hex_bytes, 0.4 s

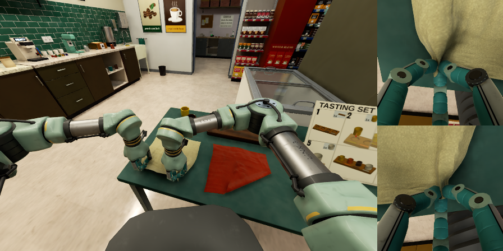R -54 490 286, -1 100 -2, 56 -1 -83, 1, tips 0 -6 148, 9 7 148, -7 5 149. L -206 490 330, 0 100 -2, 91 1 40, 0, tips 0 6 148, 9 -7 148, -5 -3 147. Base. Head -5 38. Camera 523, 0 62 79, 100 0 0

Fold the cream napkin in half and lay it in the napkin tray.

8327C96DB80C82A81DFA78007E680E82881081D7D881D81C8278406C87FA8117F6FBE80082681D81B7F18297D87F281E800800800800800
